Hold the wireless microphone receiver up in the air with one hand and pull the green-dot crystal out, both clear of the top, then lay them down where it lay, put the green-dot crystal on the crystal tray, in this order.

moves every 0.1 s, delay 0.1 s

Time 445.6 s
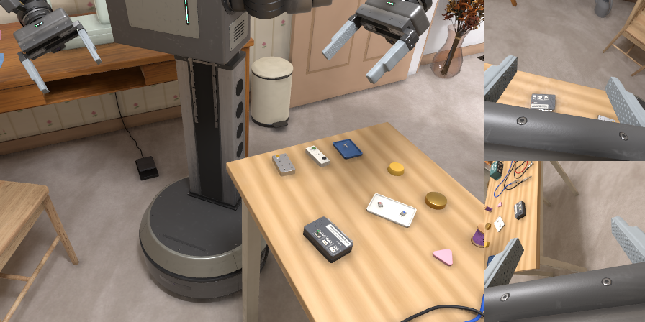C540 R413602438554556437416532457110e319579495 L543582410433562460456510589110e606566494

hold
R500498500 L500497500
R500492500e500492500 L500492500e500492500
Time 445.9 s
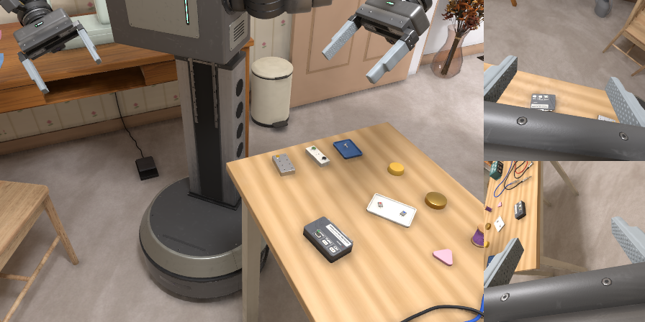C540 R413601438554556437416532457110e319578495 L543582410433562460456510589110e606566494

R500483500e500483500 L500484500e500484500
R500476501e500477500 L500476501e500478499
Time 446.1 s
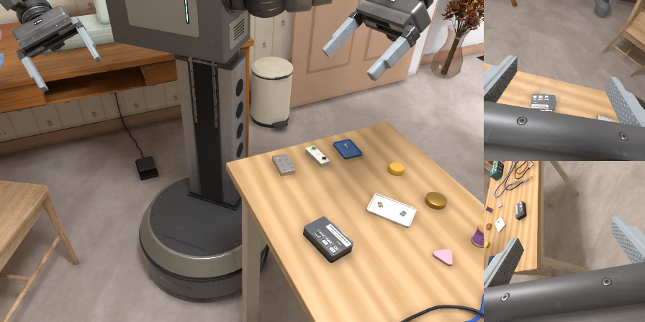C540 R413598438554556437416532457110e319575495 L543579410433562460456510589110e606563494

R500473501e500474500 L500472501e500476498
R500474500e500474500 L499474500e500476499
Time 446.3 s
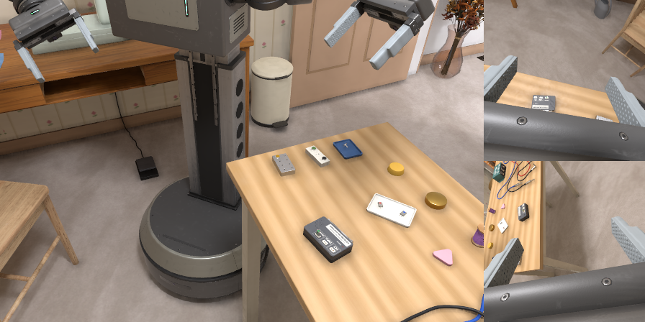C540 R413592438554556437416532457110e319570495 L543573410433562460456510589110e606558494

R500476500e500476500 L499477500e500477500
R500479500e500479500 L500479500e500478501
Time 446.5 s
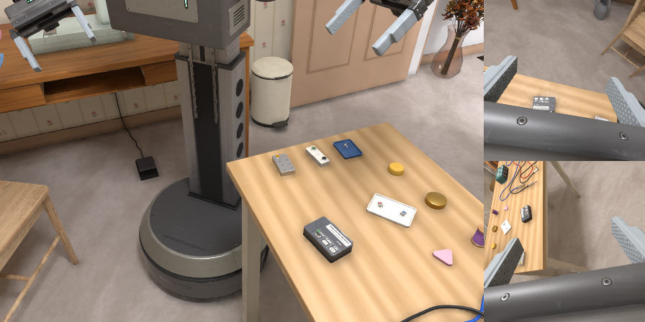C540 R413587438554556437416532457110e319564495 L543568410433562460456510589110e606553494

R500480500e500480500 L500480500e500479500
R500479500e500479500 L500478500e500478500
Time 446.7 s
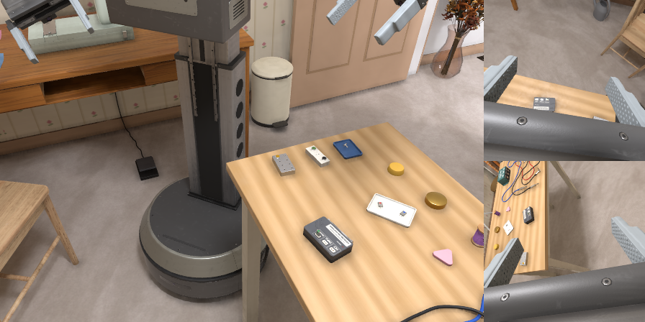C540 R413583438554556437416532457110e319560495 L543564410433562460456510589110e606549494

R500479500e500479500 L500479500e500479500
R500484500e500483500 L500483501e500481502
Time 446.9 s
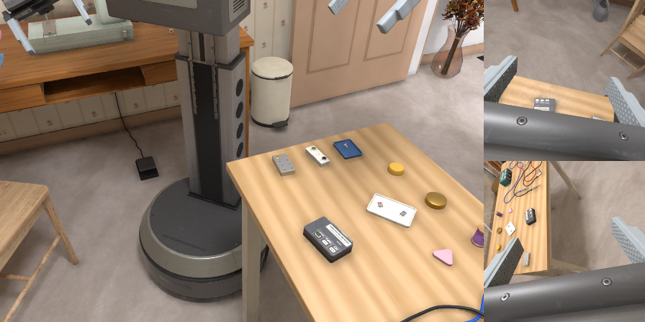C540 R413579438554556437416532457110e319556495 L543559410433562460456510589110e606544494

R500491500e499491500 L500491500e501487502
L500497500
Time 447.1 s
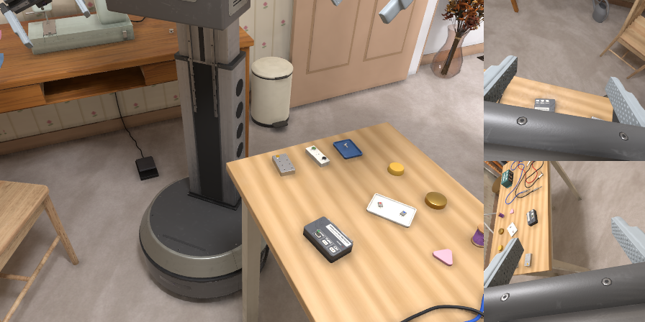C540 R413577438554556437416532457110e319554495 L543557410433562460456510589110e606541494

hold
hold
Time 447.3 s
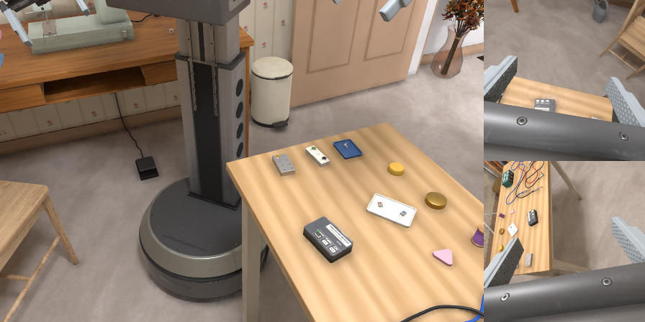C540 R413577438554556437416532457110e319554495 L543557410433562460456510589110e606541494

hold
hold
L499505500501497500476
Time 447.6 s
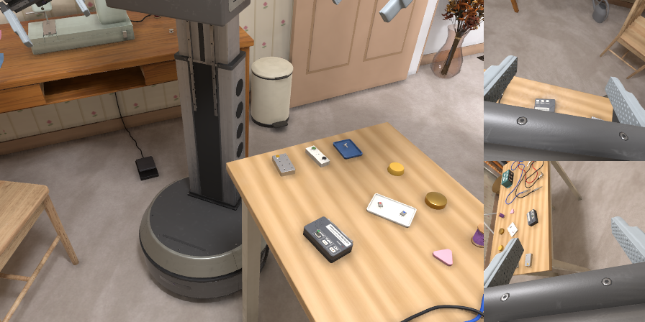C540 R413577438554556437416532457110e319554495 L543557410433562460456510589110e606541494

L499513498502494500500
L499523497503489500500
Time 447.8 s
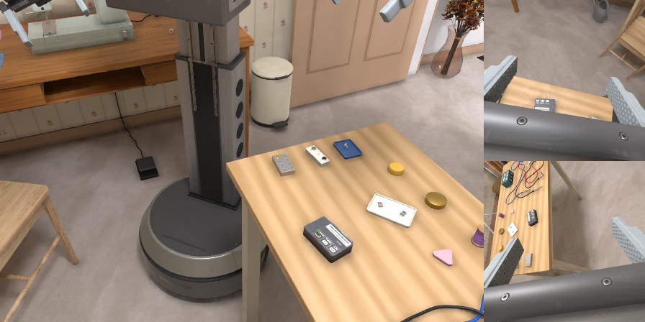C540 R413577438554556437416532457110e319554495 L543559410434562459454509588105e606542495

L500531496504484500500
L499536495504482500500
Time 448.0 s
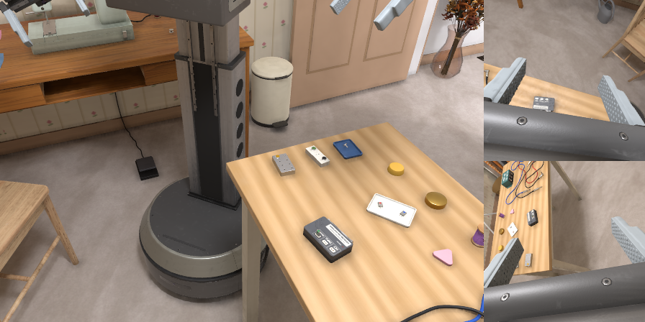C540 R413577438554556437416532457110e319554495 L543564409438564455446507584086e607543498

L499537495504482500500
L499537495504482500500
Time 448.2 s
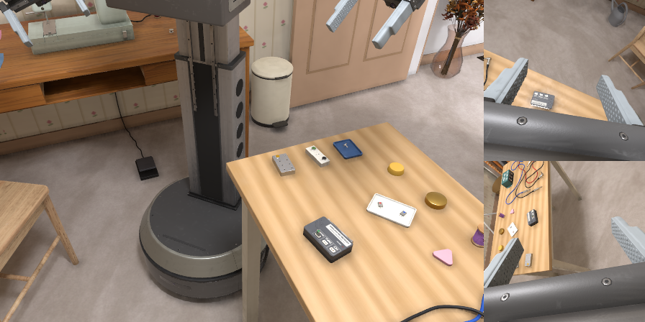C540 R413577438554556437416532457110e319554495 L543572408444565449436505577086e607544499

R499500500 L500538496505482500500e500505499
L500538496505481500500e499505493
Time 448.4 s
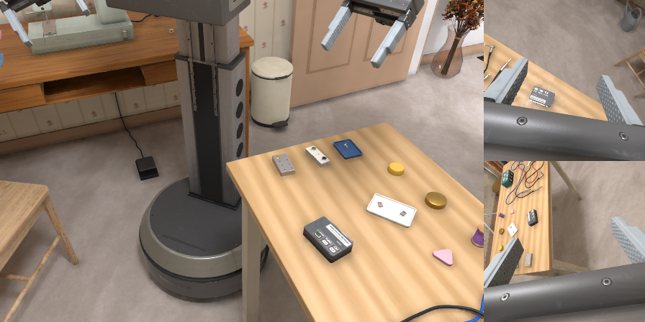C540 R413577438554556437416532457110e319554495 L543582407453567443424502565086e607545499

L499537496505481500500
L499537496505482499500
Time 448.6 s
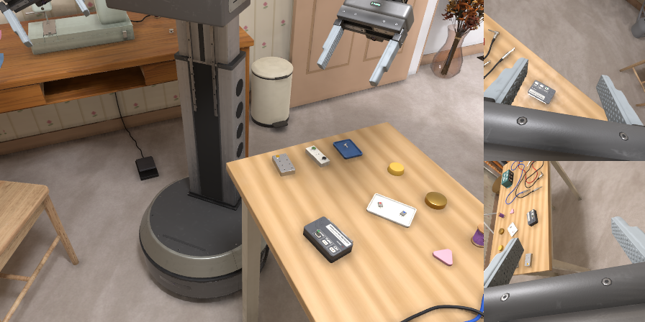C540 R413577438554556437416532457110e319554495 L542588406459569440418500557086e607546497

L500537496505482499500
L500538496505482500500
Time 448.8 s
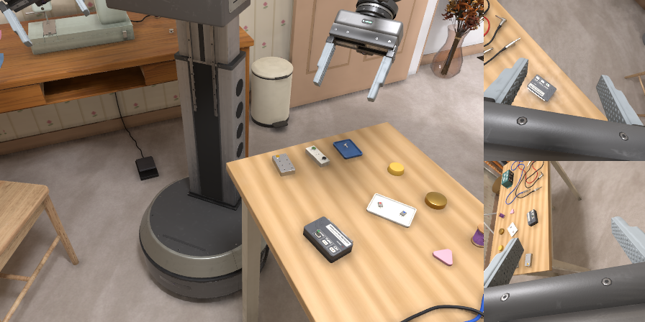C540 R413577438554556437416532457110e319554495 L542595405467571438411498546086e606546493

L500538497504481500500
L500538497504481500500
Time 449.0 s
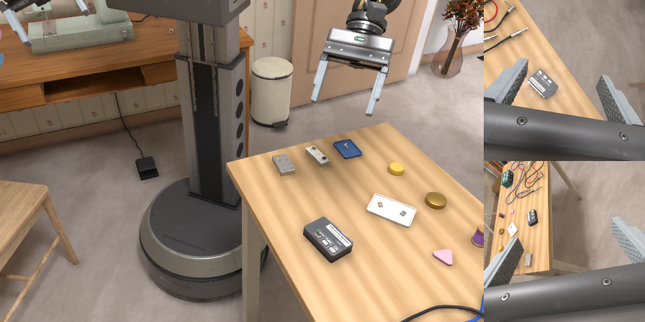C540 R413577438554556437416532457110e319554495 L542603404475573437406497534086e606546487

L500537497505482499500
L499538497505482499500
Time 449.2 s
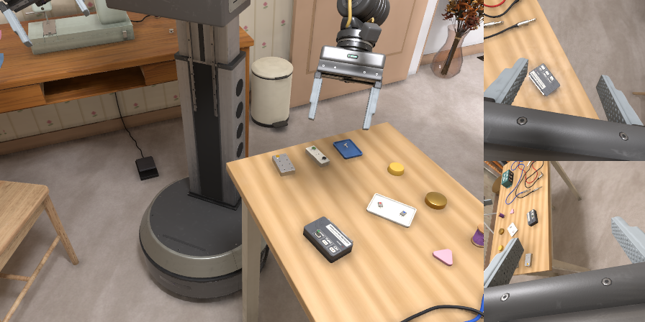C540 R413577438554556437416532457110e319554495 L542611404483575436402496521086e604548480

R500500500 L499538497505482500500
L500538497505482500500
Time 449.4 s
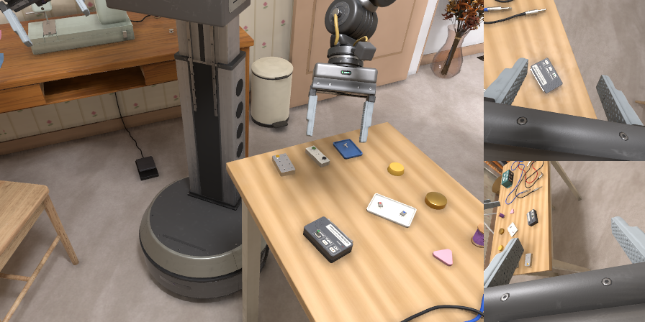C540 R413577438554556437416532457110e319554495 L542619403492577437400496508086e602551471

L500537498505482500500
L500537498505481499500
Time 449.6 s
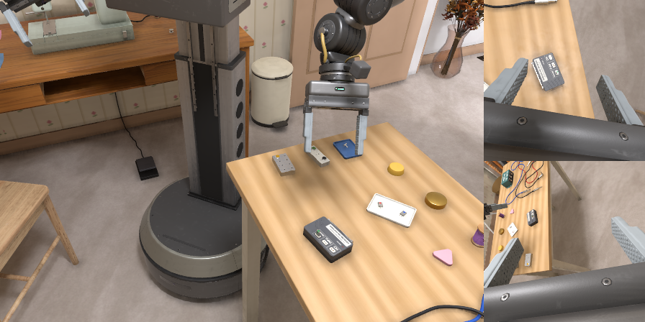C540 R413577438554556437416532457110e319554495 L542627402499580440400495495086e598555462

L500537499505481499500
L499538498505481499500
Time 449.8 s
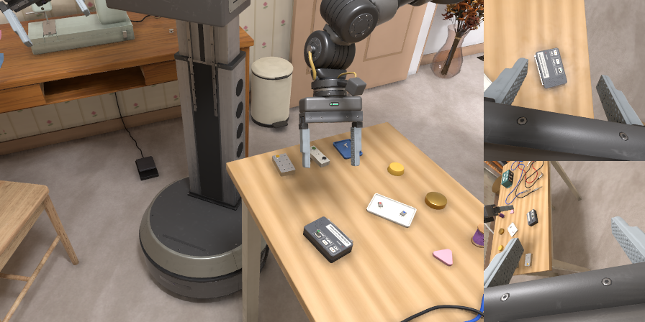C540 R413577438554556437416532457110e319554495 L542635402507582443402496481086e593561453

L499538498505482500500e471522464
L499537499505482500500e469517466
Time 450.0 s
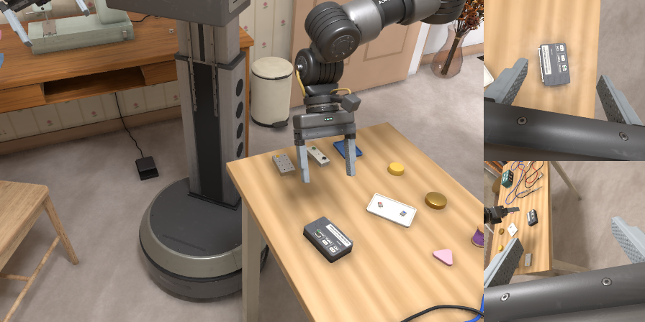C540 R413577438554556437416532457110e319554495 L542643402515584447405497468086e587566446

L500534499504483499500e471512468
L500527500504486499500e476510476
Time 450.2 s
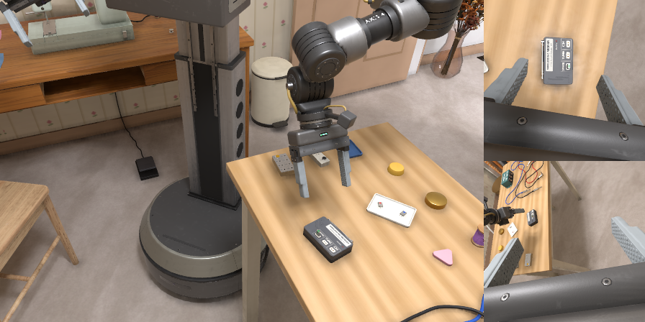C540 R413577438554556437416532457110e319554495 L542652402523586454411498454086e581569439

L500517499502491500500e484504486
L500509500501495500500e492503493
